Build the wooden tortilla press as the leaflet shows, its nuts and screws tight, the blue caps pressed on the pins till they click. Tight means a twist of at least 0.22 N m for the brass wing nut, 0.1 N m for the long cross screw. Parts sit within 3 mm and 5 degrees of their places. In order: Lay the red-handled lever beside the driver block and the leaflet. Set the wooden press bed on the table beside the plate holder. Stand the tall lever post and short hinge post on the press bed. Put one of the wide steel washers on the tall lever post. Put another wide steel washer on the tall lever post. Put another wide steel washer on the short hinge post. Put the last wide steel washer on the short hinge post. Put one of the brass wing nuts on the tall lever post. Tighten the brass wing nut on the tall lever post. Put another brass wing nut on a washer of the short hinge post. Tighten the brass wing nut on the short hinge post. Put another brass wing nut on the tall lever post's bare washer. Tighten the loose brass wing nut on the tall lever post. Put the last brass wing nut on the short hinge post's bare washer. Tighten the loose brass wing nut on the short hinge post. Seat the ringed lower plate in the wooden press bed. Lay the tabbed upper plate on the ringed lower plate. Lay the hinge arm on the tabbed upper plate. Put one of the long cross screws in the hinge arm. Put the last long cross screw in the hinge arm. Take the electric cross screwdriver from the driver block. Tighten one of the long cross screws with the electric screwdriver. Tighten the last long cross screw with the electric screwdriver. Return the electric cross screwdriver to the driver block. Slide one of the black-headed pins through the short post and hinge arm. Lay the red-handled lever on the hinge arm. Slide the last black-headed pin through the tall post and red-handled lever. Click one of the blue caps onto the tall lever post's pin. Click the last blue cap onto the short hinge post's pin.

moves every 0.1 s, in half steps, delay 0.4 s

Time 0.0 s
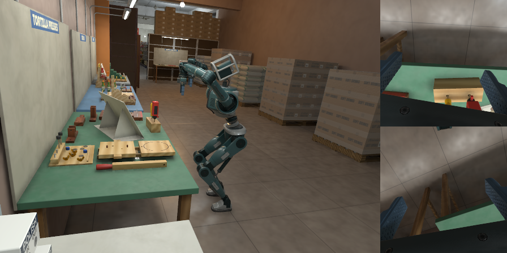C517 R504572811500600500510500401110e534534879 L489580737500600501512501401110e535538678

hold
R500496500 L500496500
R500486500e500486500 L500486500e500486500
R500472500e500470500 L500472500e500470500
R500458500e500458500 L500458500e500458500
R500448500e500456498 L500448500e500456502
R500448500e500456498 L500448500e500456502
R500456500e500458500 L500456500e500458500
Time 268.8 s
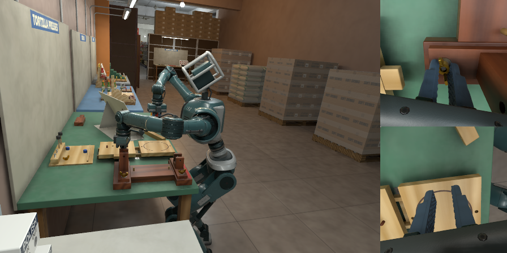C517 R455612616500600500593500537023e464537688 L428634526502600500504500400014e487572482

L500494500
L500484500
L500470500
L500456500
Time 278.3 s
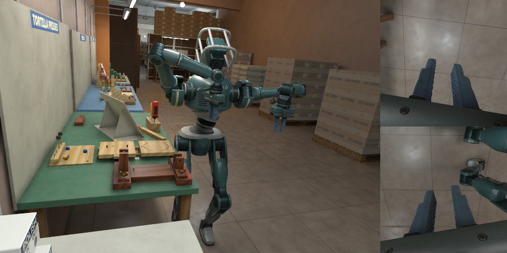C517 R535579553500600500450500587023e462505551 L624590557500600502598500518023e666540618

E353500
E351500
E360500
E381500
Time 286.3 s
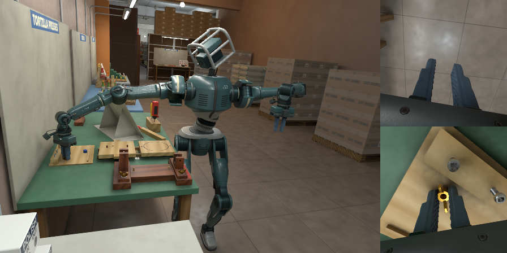C517 R350645539501600500409501541015e406563582 L624589557500600502598500518023e666540618

R500458500
R500474500
hold
R500498500
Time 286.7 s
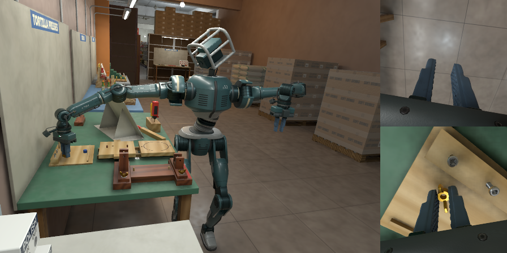C517 R350640539501600500409501541015e405560585 L624589557500600502598500518023e666540618

hold
hold
R508492488
R513482475
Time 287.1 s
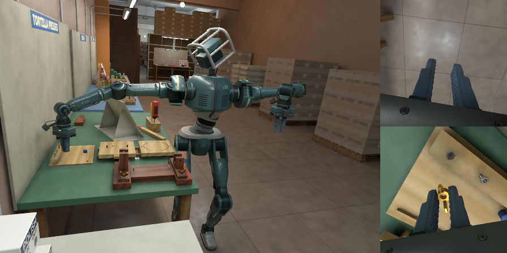C517 R350633539501600500409501541015e404558588 L624589557500600502598500518023e666540618

R524466458
R532454442
R538446429
R541444424
R542442423
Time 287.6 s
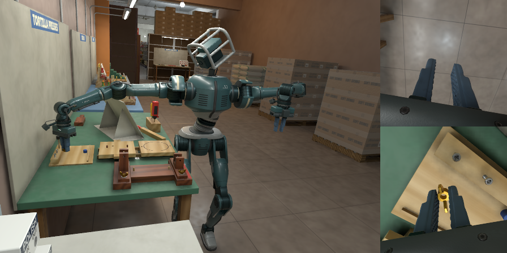C517 R352632537501600500409501541015e404557587 L624589557500600502598500518023e666540618

R541444424e523488441
R539448428e529484436
R535452434e538484436
R527464451e534488446
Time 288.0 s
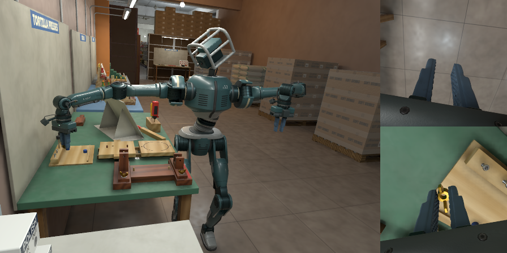C517 R360621522501600500409501541015e406557581 L624589557500600502598500518023e666540618

R519476467500498500500e525490464
R517488487500488500500e501496503
R522498502499476502500e477500535
R538502515499458502500
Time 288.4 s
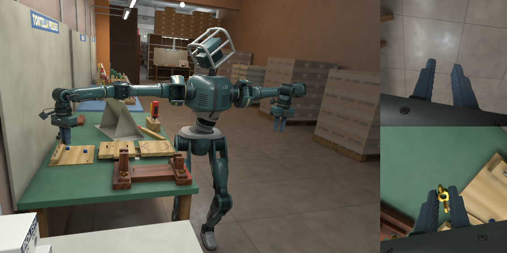C517 R368609507501600500409501541015e413554568 L624590557500600502598500518023e666540618

R555504521500442500500
R566504523500430500500
R572504525498424499500
R572504525498424499500
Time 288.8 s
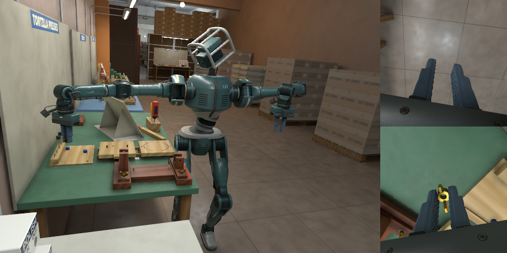C517 R373606503500600500405500532015e413553567 L624590557500600502598500518023e666539618

R571504526501422498500
R571504526501422498500
R572506525500424500500
R572506525500424500500
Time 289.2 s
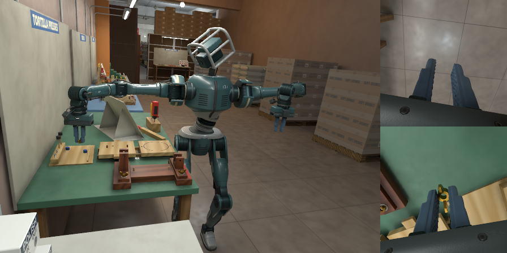C517 R386607508500600499401499484015e406554581 L624589557500600502598500518023e666539618

R570504523500424500500
R570504523500422500500
R572504525500422500500
R570504523500424500500e499504509
